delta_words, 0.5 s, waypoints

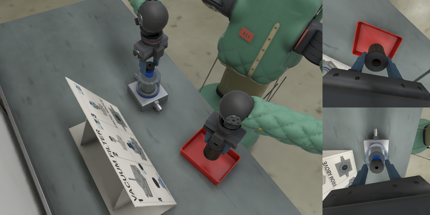R 22 720 667, 0 100 0, 72 0 69, 50. L 243 776 401, 0 100 0, 80 0 -60, 54. Camera 897, 7 82 56, 100 -9 0

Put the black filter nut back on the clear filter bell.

R right 1 ccw 65 L right 0 tipaway 0 close 9
